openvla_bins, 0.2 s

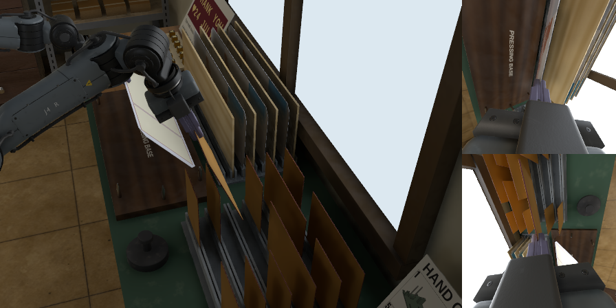R -72 -46 1087, 36 64 68, -88 47 2, 1. L -288 -204 1477, 61 47 64, 73 -64 -23, 0. Base. Camera 1021, 0 -77 -64

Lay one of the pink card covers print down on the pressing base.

109 130 129 133 139 114 0 128 128 128 128 128 128 0 128 128 128
